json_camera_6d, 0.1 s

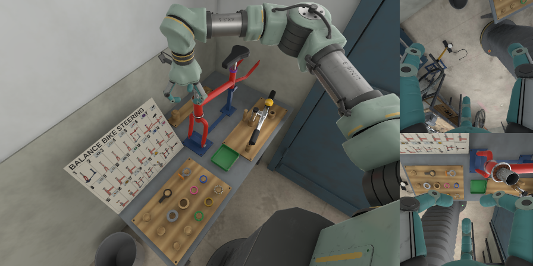R -39 -114 673, 3 57 82, 93 -31 18, 48, tips 0 -32 133, 28 16 133, -28 16 133. L -296 307 169, 3 57 82, 57 -69 45, 142, tips 0 82 147, 71 -41 147, -71 -41 147. Base. Camera 897, -3 -56 -82
{"right": {"position": [-0.039, -0.114, 0.673], "rotation": [-0.362, -0.760, 0.540, 0.932, -0.313, 0.184], "gripper": 0.048, "thumb": [0.000, -0.032, 0.133], "index": [0.028, 0.016, 0.133], "middle": [-0.028, 0.016, 0.133]}, "left": {"position": [-0.296, 0.307, 0.169], "rotation": [-0.823, -0.452, 0.343, 0.566, -0.690, 0.451], "gripper": 0.142, "thumb": [0.000, 0.082, 0.147], "index": [0.071, -0.041, 0.147], "middle": [-0.071, -0.041, 0.147]}, "base": [0.000, 0.000, 0.000]}

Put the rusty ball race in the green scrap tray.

{"right": {"position": [-0.021, -0.170, 0.701], "rotation": [-0.362, -0.762, 0.537, 0.932, -0.316, 0.181], "gripper": 0.048, "thumb": [0.000, -0.032, 0.133], "index": [0.028, 0.017, 0.133], "middle": [-0.028, 0.016, 0.133]}, "left": {"position": [-0.296, 0.307, 0.169], "rotation": [-0.824, -0.452, 0.343, 0.566, -0.689, 0.452], "gripper": 0.142, "thumb": [0.000, 0.082, 0.147], "index": [0.071, -0.041, 0.147], "middle": [-0.071, -0.041, 0.147]}, "base": [0.000, 0.000, 0.000]}
